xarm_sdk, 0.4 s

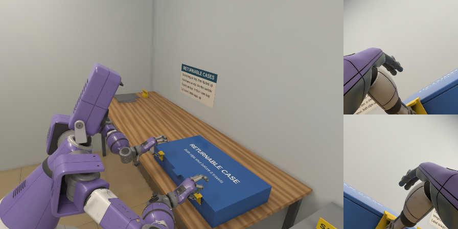R 553 -240 131, 89 0 -45, 45 0 89, 84, tips 15 -3 125, 24 95 125, 7 96 125, -10 40 66. L 563 140 134, 89 0 -46, -46 0 -89, 85, tips 15 4 124, 24 -95 126, 6 -96 125, -10 -40 66. Base. Camera 26 -839 789, 47 80 -37, 87 -49 6
right.set_servo_cartesian([553.4, -239.5, 131.4, 117.0, -0.2, 89.8])
right.set_gripper_position(739)
right.move_thumb(14.5, -3.1, 124.8)
right.move_index(23.5, 95.4, 125.2)
right.move_middle(6.7, 95.5, 125.1)
right.move_ring(-10.0, 40.3, 66.2)
left.set_servo_cartesian([563.2, 140.1, 133.6, -117.1, 0.2, -90.1])
left.set_gripper_position(753)
left.move_thumb(15.3, 4.3, 124.0)
left.move_index(24.0, -95.4, 126.0)
left.move_middle(5.9, -96.1, 124.9)
left.move_ring(-10.0, -40.2, 65.9)
base.move(0.0, 0.0, 0.0)

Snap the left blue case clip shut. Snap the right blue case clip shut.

right.set_servo_cartesian([553.8, -239.4, 131.2, 117.0, -0.2, 89.8])
right.set_gripper_position(737)
right.move_thumb(14.5, -2.6, 124.9)
right.move_index(23.4, 94.9, 125.1)
right.move_middle(6.7, 95.7, 125.1)
right.move_ring(-10.0, 40.3, 66.3)
left.set_servo_cartesian([568.9, 140.5, 133.0, -116.9, 0.3, -90.0])
left.set_gripper_position(620)
left.move_thumb(14.6, -0.3, 124.9)
left.move_middle(5.9, -96.1, 124.8)
left.move_ring(-10.0, -40.2, 65.8)
